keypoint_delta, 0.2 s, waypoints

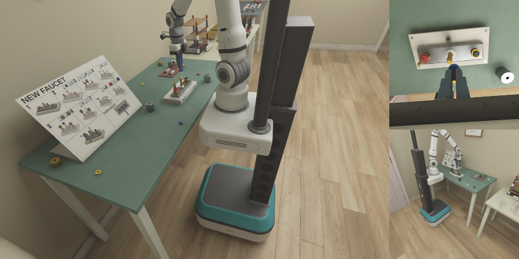R -113 424 1063, 0 100 0, 39 0 92, 6. Base. Camera 1457, -5 64 76, 100 8 0

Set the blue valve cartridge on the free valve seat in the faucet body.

R513522542502501508498500497
